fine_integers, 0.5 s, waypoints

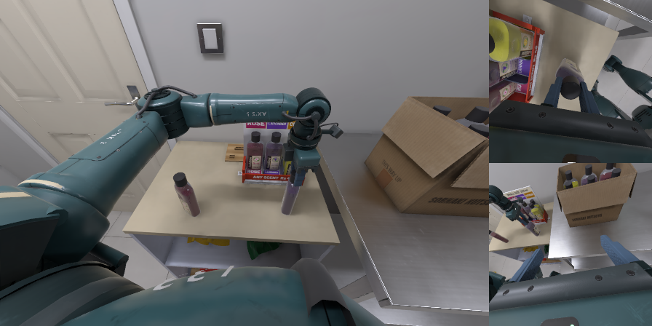R 225 -468 410, 74 34 -59, 40 -92 -3, 110. L 460 -2 161, 3 -6 -100, -93 -37 0, 32. Base. Head 20 42. Camera 108 28 508, 69 25 -67, 34 -94 0
22520,-46780,40955,-25730,-5074,-13011,11000,45963,-226,16065,25698,-17398,897,3209,0,0,0,3478,7408

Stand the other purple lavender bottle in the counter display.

22516,-46780,40955,-25730,-5074,-13011,11000,47578,1339,19777,23456,-20228,807,0,-13,16,-3,3484,7407
